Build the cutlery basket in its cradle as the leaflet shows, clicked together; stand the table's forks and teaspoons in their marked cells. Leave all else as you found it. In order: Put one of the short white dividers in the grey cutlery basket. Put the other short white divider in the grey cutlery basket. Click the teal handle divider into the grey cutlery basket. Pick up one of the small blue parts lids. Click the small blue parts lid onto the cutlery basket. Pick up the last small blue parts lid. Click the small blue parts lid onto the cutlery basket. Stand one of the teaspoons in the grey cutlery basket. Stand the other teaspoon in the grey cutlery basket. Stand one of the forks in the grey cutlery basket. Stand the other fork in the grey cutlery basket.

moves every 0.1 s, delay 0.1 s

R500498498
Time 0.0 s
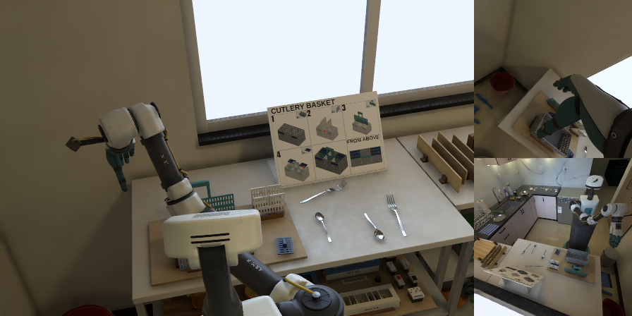C533 R406680516500600500465500594096t515488623i521606624m504606625r487607622l472604602e462689464

hold
Ri501500500r500489501l500498501
R500499499i502500500m501500500r500458494l502476507
Ri502500500m502500500r502437467l506446496
Rm502500500r503450448l507439468
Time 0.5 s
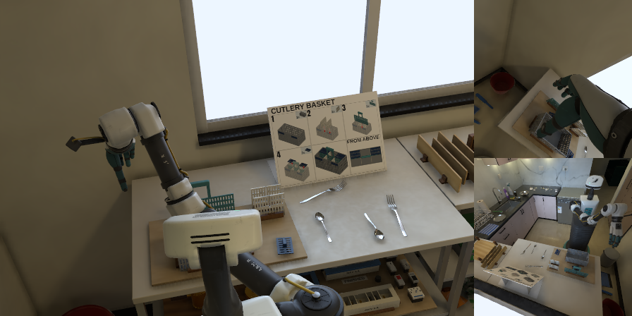C533 R406680516500600500465500594096t515488623i523605624m504606625r487576620l473589608e462689464

Rl505462455
Rl501489465
Rl500500486
Rr500500495l501500495
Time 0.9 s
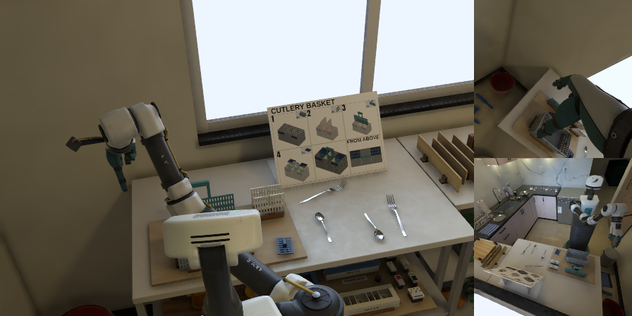C533 R406680516500600500465500594096t515488623i523606624m506606625r490540571l478538564e462689465

R500496498l501501496
R500491498r500501497l500501497e501492499
R500484497501500500500e501484498
R500476497e502477497
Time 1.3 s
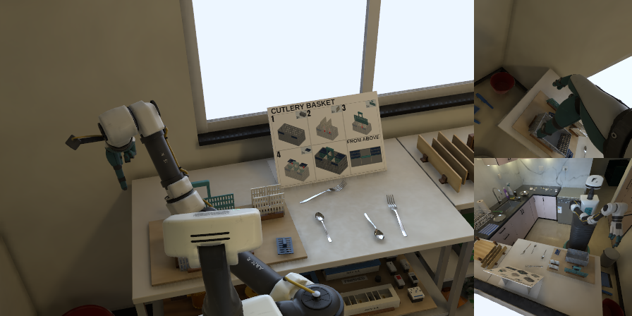C533 R406677516500600500465500594096t515488623i523606624m506606625r490540566l479539560e463688464

R500474497e503473497
R500470497e503469497
R500471497501501500500e502471497
R501473497e502475497
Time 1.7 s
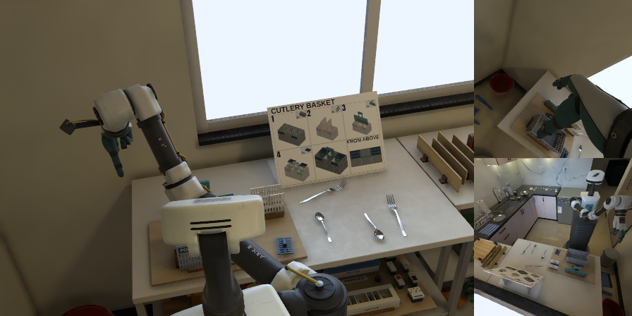C533 R406666515500600501465499594096t515488623i523606624m506606625r490540566l479539560e463676463

R501474496501500500500e501477497
R501470496e502474498
R501471496501500501500e501474498
R501471496e501475498
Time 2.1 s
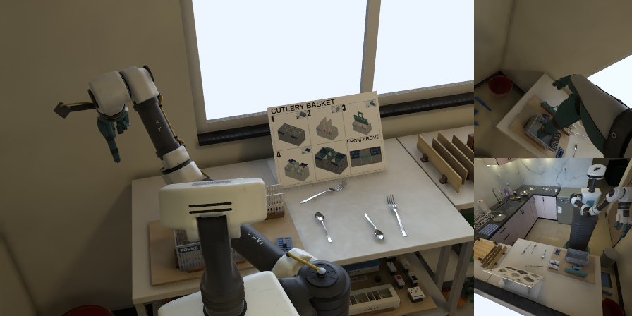C533 R407654514500600502466498594096t515488623i523606624m506606625r490540566l479539560e464665462

R500471496501500500500e501474498
R500472497e501474498
R500475497501500500500e500477499
R500478498e500480499
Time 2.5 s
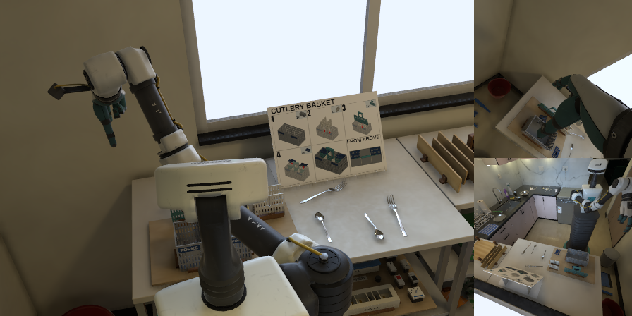C533 R407643513499600503466497594096t515488623i523606624m506606625r490540566l479539560e464654461

R500481498e500484499
R500485498e499488499
hold
R499498498
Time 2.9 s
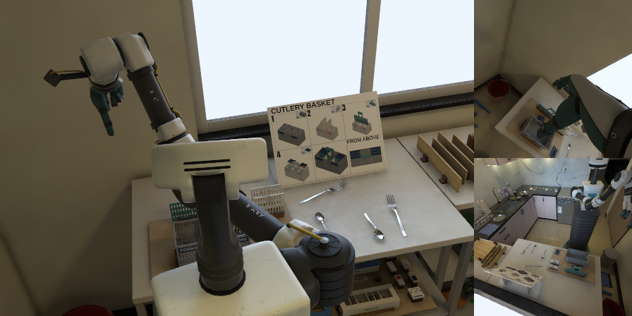C533 R407636513499600504466496594096t515488623i523606624m506606625r490540566l479539560e464647461

R499500498
hold
hold
hold
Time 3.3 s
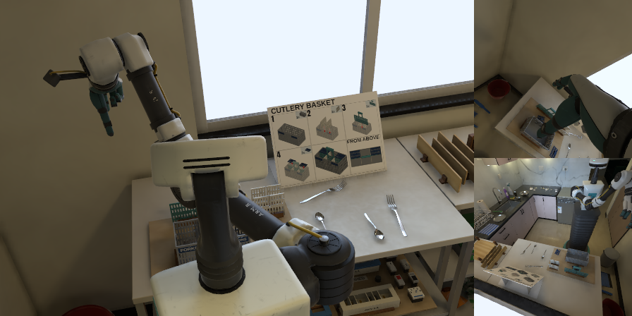C533 R407636513499600504466496594096t515488623i523606624m506606625r490540566l479539560e464647460

B499498502
B497494508
B495488516
B493481523
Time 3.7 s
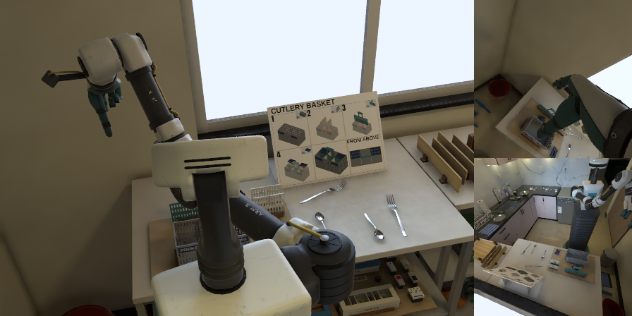C533 R406636512499600504464496593096t515488623i523606624m506606625r490540566l479539560e465646460

B491475530
B489470536
B487466542
B486461547
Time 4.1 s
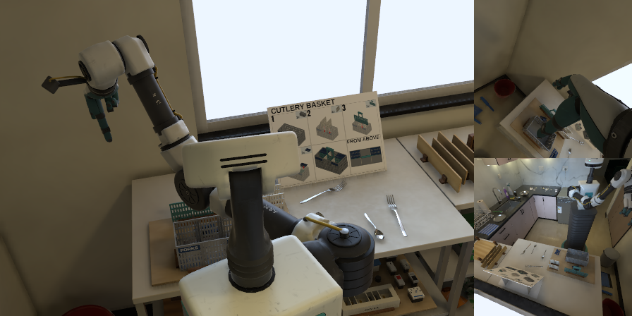C533 R407636504499600504456496590096t515488623i523606624m506606625r490540566l479539560e468647459

B485457552
B484454556
B483452559
B483451560
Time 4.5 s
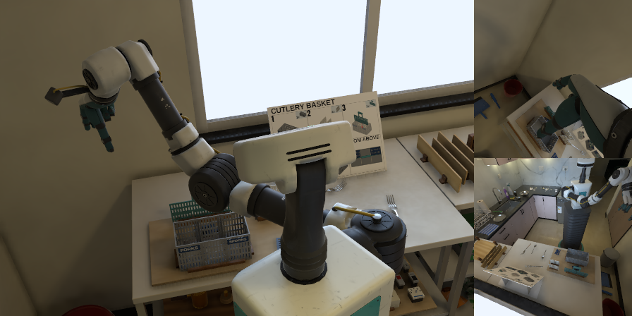C533 R408636492498600503442496582096t515488623i523606624m506606625r490540566l479539560e476646457

B483450561
B483450561
B483450561
B483452559
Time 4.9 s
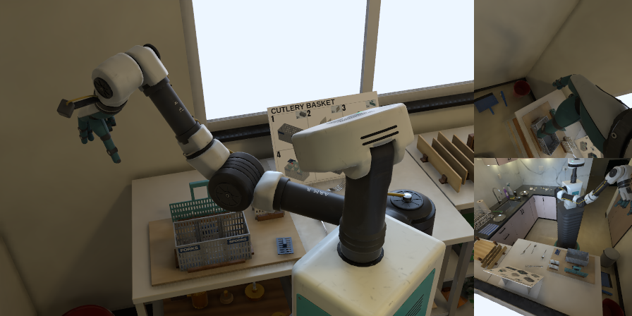C533 R412636479498600503429496570096t515488623i523606624m506606625r490540566l479539560e485646457

B484455556
B484457552
B486461548
B487465543
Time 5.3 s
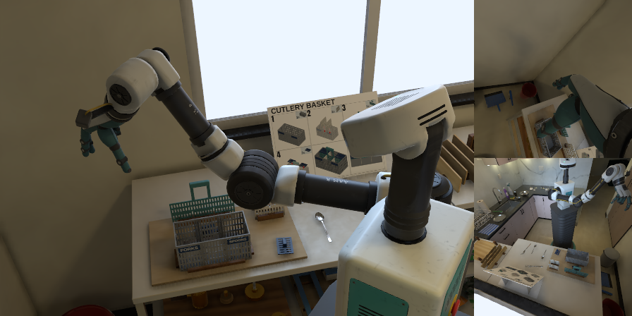C533 R417636468497600503418496558096t515488623i523606624m506606625r490540566l479539560e493646457

B489470537
B491476530
B493481523
B495487516
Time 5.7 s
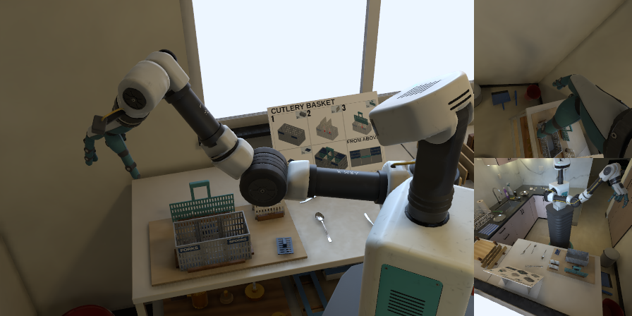C533 R422636462497600502413496549096t515488623i523606624m506606625r490540566l479539560e498646459

B497493509
hold
hold
hold
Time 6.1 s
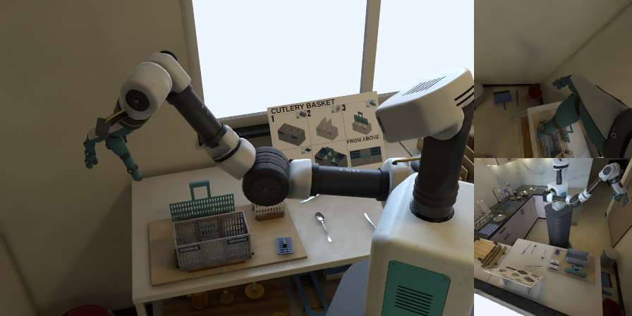C533 R422636460497600502412496547096t515488623i523606624m506606625r490540566l479539560e500646459

hold
hold
R499501509500504502500t500505501i500493501m500494500
R495505521500508503500t500512501i500485501m500488500
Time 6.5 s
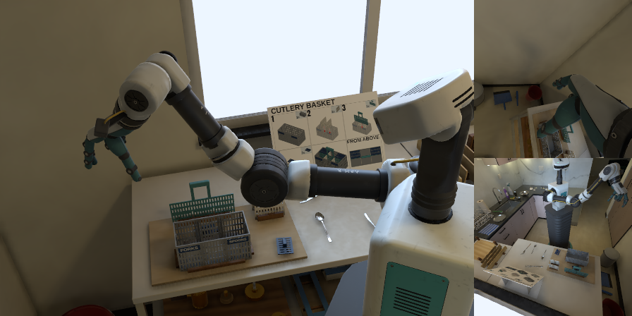C533 R422636460497600502412496547096t515488623i523605624m506606625r490540566l479539560e500646459

R491512537500514505500t500513501i501486501m500488500
R489518548501518507500t500513500i501489500m500488500
R489522554502520508500t500512500i500489500m500488500
R492521555503519508500t500513500i500489500m500488500
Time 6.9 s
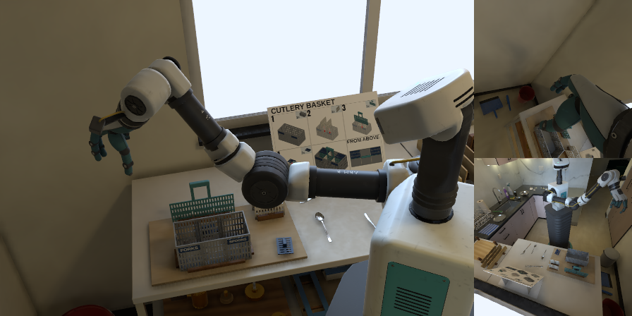C533 R418642477489599504425489565071t515504624i524588626m506591625r490540566l479539560e500651464

R496521554503518508500t500513500i500489500m500488500
R499522555504518508500t500511500i500488500m500488500
R502522555505518507500t500510500i500489500m500488500
R505521554506518507500t500509500i500494500m500495500
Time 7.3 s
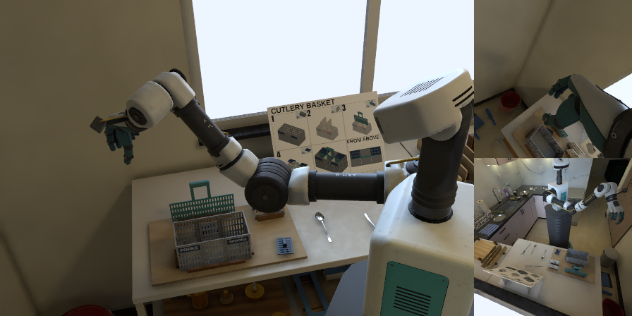C533 R416652501481597513446478581040t515519624i524573626m506575625r490540566l479539560e502660471

R508521554507517508500t500502500i500496500m500495500
R510521553508517508500t500503500m500497500
R513520553509516507500t500503499i500496499m500497499r500500499
R516519553510515506500t501515497i499493498m500493498r500500497l500501498
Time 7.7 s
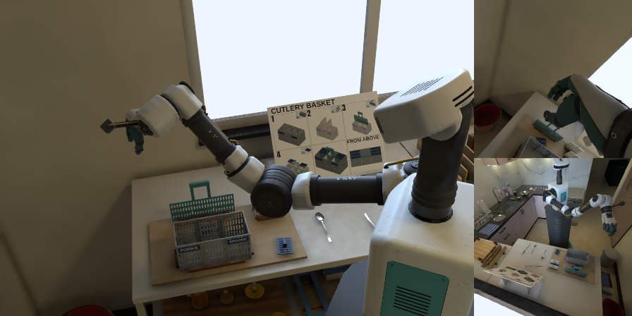C533 R420661525475593528470465589029t515524624i524567626m506568625r490540566l479539560e505670477

R519519552511515506500t500501500i500501500m500499500r500499500l501500500
R522518551512514507500r500500501l500500501
R525516550513513506500
R527516549514512506500
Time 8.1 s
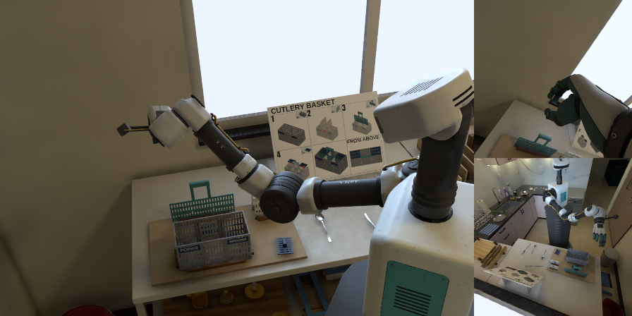C533 R428669549475584547493450586024t515528624i524567625m506567625r490540566l479539560e511680483

R530514547516511505500
R533513546518510505500
R536511546519509504500
R538510543521507503500
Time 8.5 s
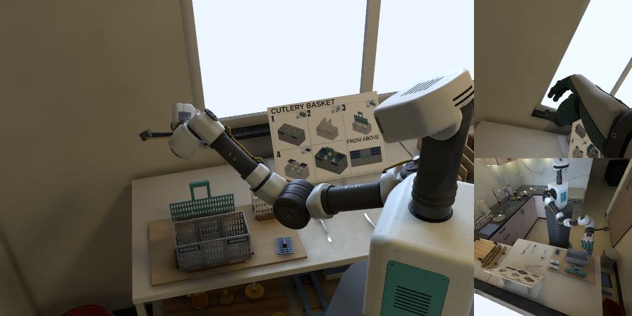C533 R441675570479569569509431572026t515526624i524567625m506567625r490540566l478539560e519690489

R542508542524504502500
R544506539526502500500
R544502534528498498500
R540499527529493496500
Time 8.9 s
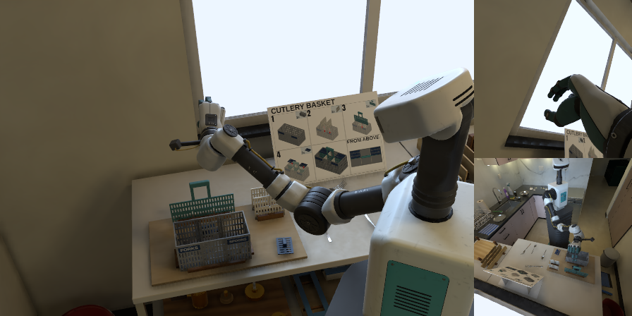C533 R459678589482541589513411544026t515526624i524567625m506567625r490540566l478539560e532702495

R531495517529488493500
R520492508526485490500
R508491501522482488500
R499492496518479486500
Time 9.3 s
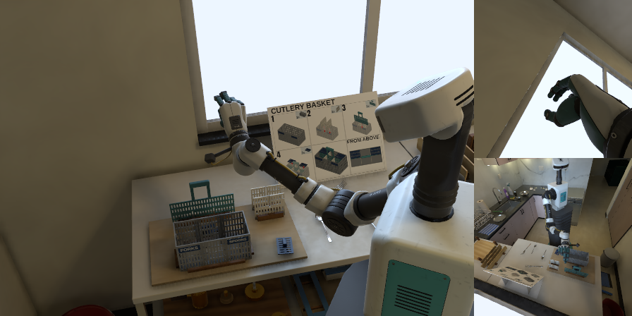C533 R470675596467508594496400507026t515526624i524567625m506567625r490540566l478539560e551711501

R494499494513479483500
R494505495508481481500
R498507497504487484500
R501507498501493489500
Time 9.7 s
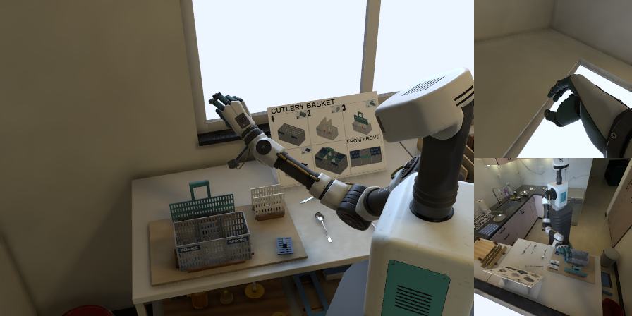C533 R467676594443505582473405487026t515526624i524567625m506567625r490540566l478539560e562711506

R502506498500495492500
R502506498500496492500e517493512
R502507498499496491500e520490517
R502505498500496491500e521486518
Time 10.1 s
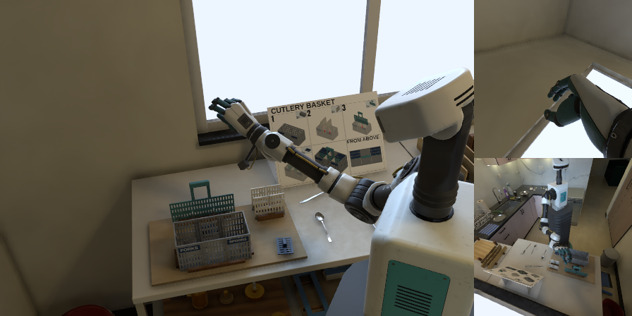C533 R467681594439513578462409485026t515526624i524567625m506567625r490540566l478539560e568709510

R502503498500497493500e518485516
R502501498499498496500
hold
hold
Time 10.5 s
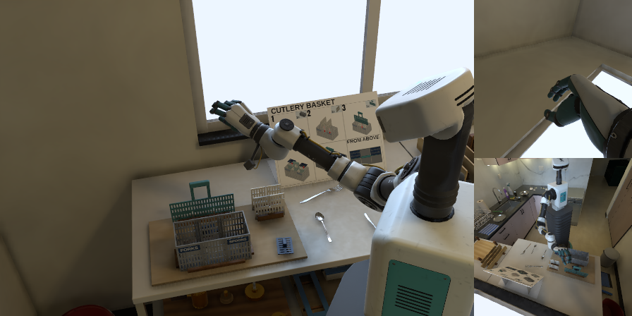C533 R468683595437518576455412484026t515526624i524567625m506567625r490540566l478539560e575704516

R500496497
hold
hold
hold
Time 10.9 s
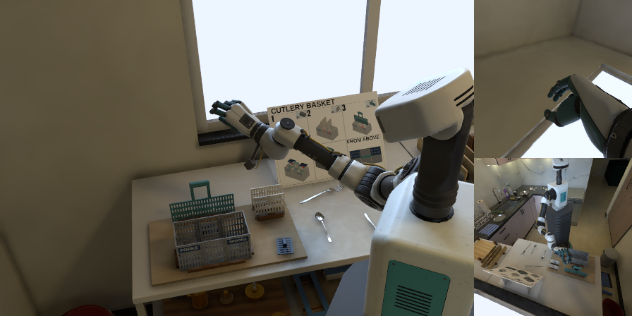C533 R468683594437519576455412484026t515526624i524567625m506567625r490540566l478539560e575704516

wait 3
R499497496500499499500
R498498495500498499500
R497498496501497499500
R495500495501496498500
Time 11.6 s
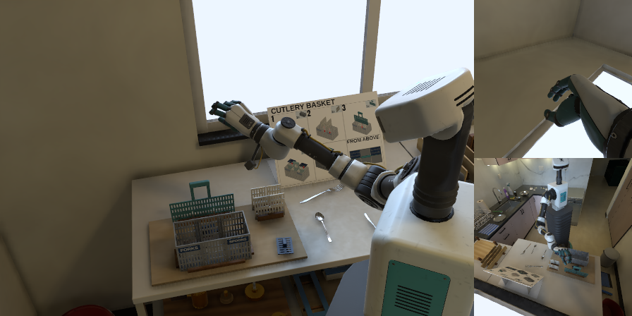C533 R467684594436519575454413483026t515526624i524567625m506567625r490540566l478539560e575703517

R494501494500495498500e494501498
R494503493500494497500e494502497
R493504492499494496500
R493507492499494495500
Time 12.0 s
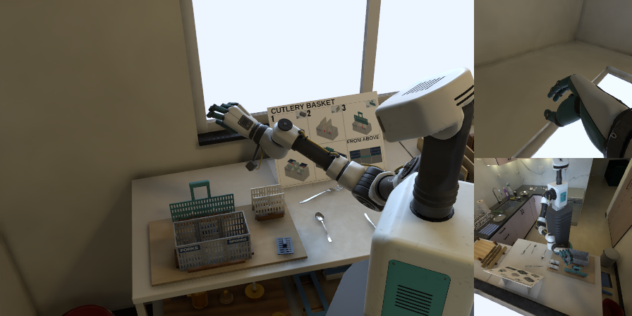C533 R465685593432521570453414480026t515526624i524567625m506567625r490540566l478539560e573704516

R492509492498493494500
R492512492497493492500
R493515492496493491500
R494518492495493490500
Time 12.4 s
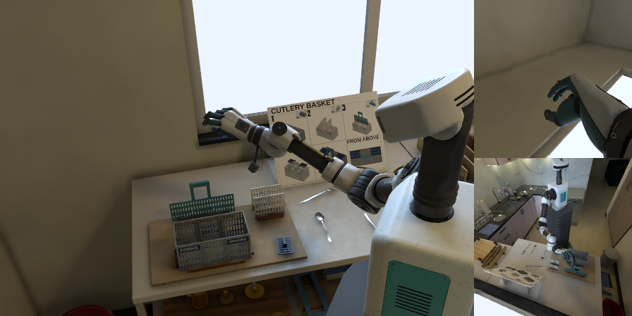C533 R461691590427529562448418477026t515526624i524567625m506567625r490540566l478539560e570705515

R495522493494494488500
R497524494493496486500
R499526495491497484500
R501528496490499483500
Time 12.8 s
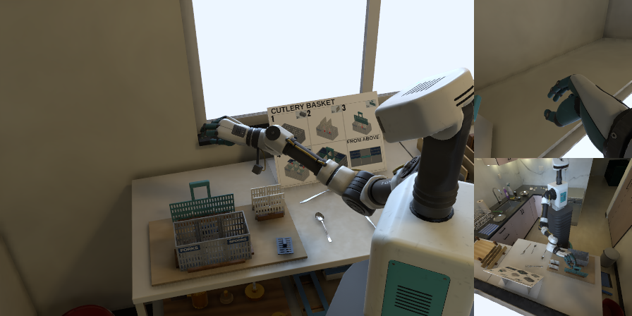C533 R459701588429546553436426479026t515526624i524567625m506567625r490540566l478539560e566705513

R504529498489501482500
R508530499488504481500
R512529500488507481500
R515528501488509481500
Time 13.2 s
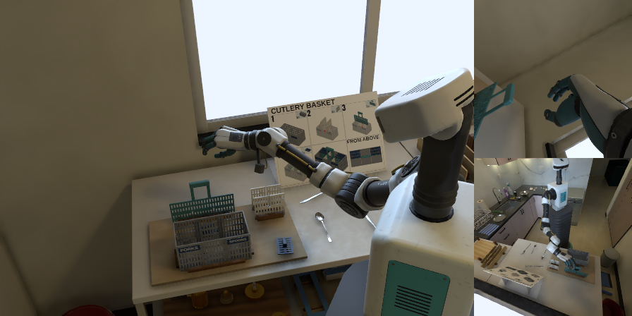C533 R461716587444571543419442491026t515526624i524567625m506567625r490540566l478539560e561705512

R517526502488512480500
R521523503488515480500
R523520503489518481500
R525515504490520483500
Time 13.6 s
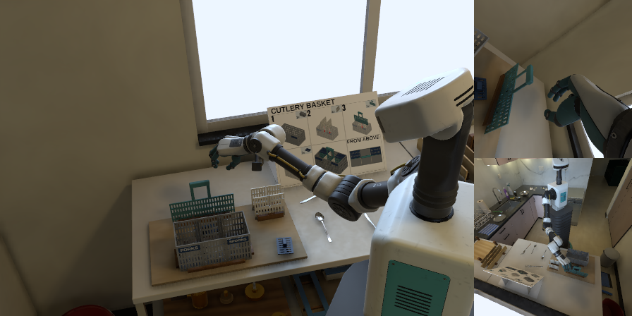C533 R469728588473590535407467514026t515526624i524567625m506567625r490540566l478539560e556705509

R526511503492522484500
R527508503494523484500
R527504502496524485500
R526500501497524487500
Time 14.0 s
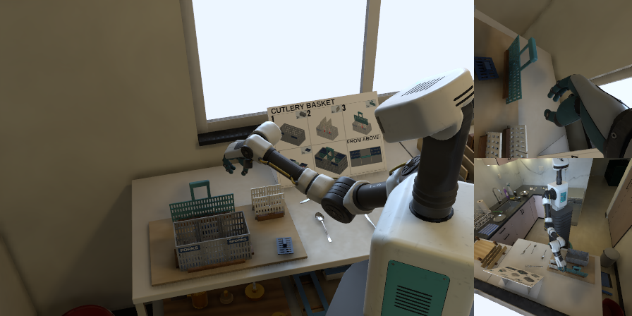C533 R481735589505596526411493546026t515526624i524567625m506567625r490540566l478539560e551705507

R525497499499524489500
R524494498501524490500
R523491498502524491500
R520489498503522492500
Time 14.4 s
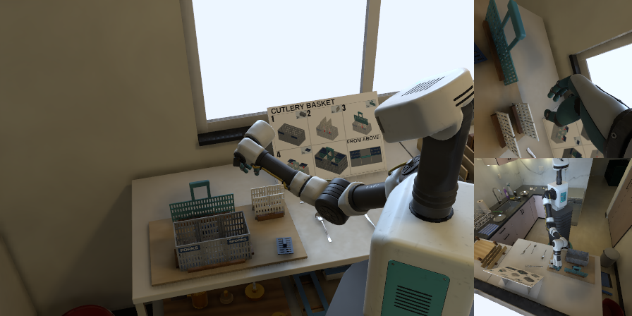C533 R493735589529594517433507574026t515526624i524567625m506567625r490540566l478539560e547704505

R518489497504520493500
R516488496505518494500
R514488496505516495500
R512489495505515496500
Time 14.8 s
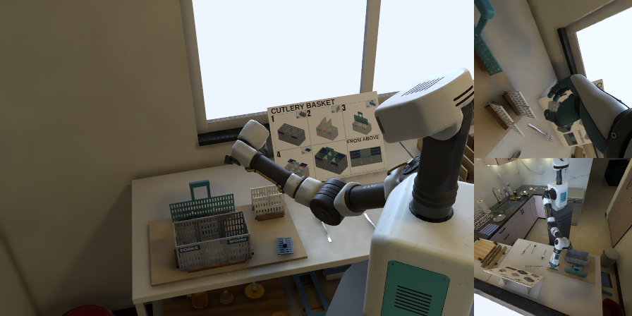C533 R501731588542590511459508591026t515526624i524567625m506567625r490540566l478539560e543703504

R510490496505513497500
R508490496505510498500
R506492496504508498500
R504494497502505498500
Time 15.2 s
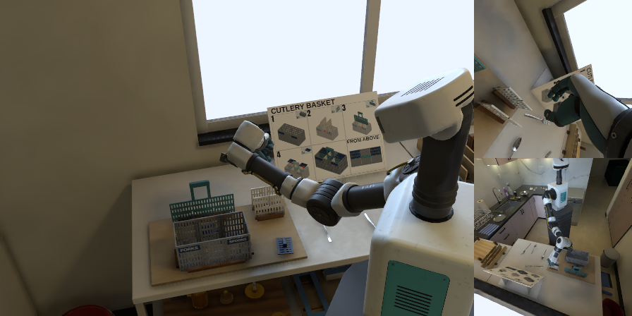C533 R505727587548588509477503597026t515526624i524567625m506567625r490540566l478539560e541703503

R503496498501503499500
hold
R501498498
hold
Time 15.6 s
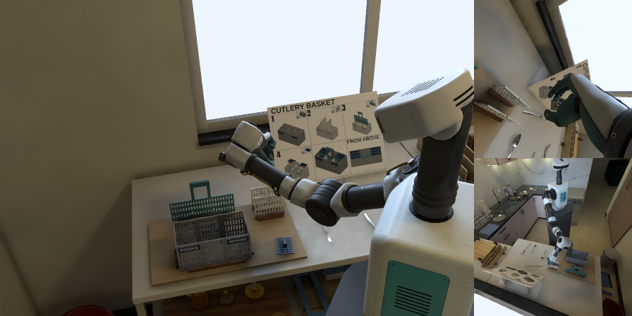C533 R506726587549587508482501598026t515526624i524567625m506567625r490540566l478539560e541702503

hold
hold
hold
R500497498
R500496497
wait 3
R501509498
